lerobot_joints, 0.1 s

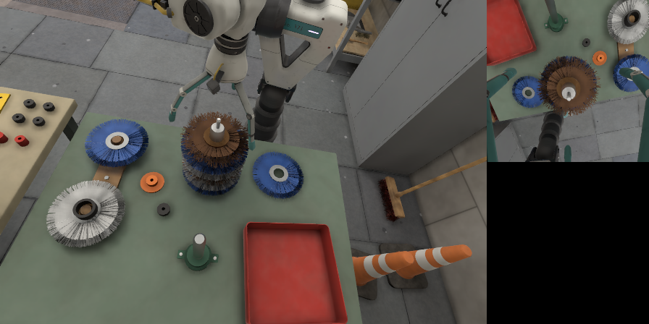R joints 120 51 -92 122 -68 97 15, 370 -143 305, 0 0 -100, -56 -83 0, 175, tips 0 -116 187, 100 58 187, -100 58 187. Torso joints 287. Base. Camera 785 -73 782, -54 3 -84, -22 96 17
{"j1.pos": 119.8, "j2.pos": 51.4, "j3.pos": -92.0, "j4.pos": 121.6, "j5.pos": -68.0, "j6.pos": 96.9, "j7.pos": 15.3, "grip.pos": 100, "thumb_x.pos": 0.0, "thumb_y.pos": -115.6, "thumb_z.pos": 187.1, "index_x.pos": 100.1, "index_y.pos": 57.7, "index_z.pos": 186.6, "middle_x.pos": -100.1, "middle_y.pos": 57.6, "middle_z.pos": 186.9, "t1.pos": 287.1, "forward.pos": 0.0, "left.pos": 0.0, "turn_left.pos": 0.0}

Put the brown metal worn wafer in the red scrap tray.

{"j1.pos": 115.8, "j2.pos": 52.4, "j3.pos": -94.0, "j4.pos": 124.3, "j5.pos": -72.7, "j6.pos": 93.3, "j7.pos": 16.2, "grip.pos": 100, "thumb_x.pos": 0.0, "thumb_y.pos": -115.0, "thumb_z.pos": 187.2, "index_x.pos": 100.0, "index_y.pos": 57.5, "index_z.pos": 186.9, "middle_x.pos": -99.7, "middle_y.pos": 57.6, "middle_z.pos": 187.2, "t1.pos": 286.8, "forward.pos": 0.1, "left.pos": -0.1, "turn_left.pos": 0.0}
